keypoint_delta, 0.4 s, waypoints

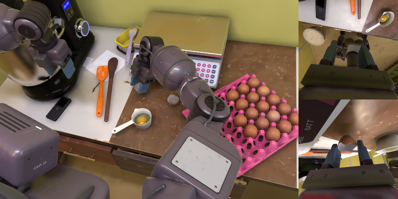R -140 772 649, -40 87 -29, 57 -1 -82, 43. L -334 532 535, 0 100 0, 95 0 -31, 52. Camera 818, -10 80 60, 99 13 0

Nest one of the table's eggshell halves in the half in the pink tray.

R536446479502500496496500503 L500500500
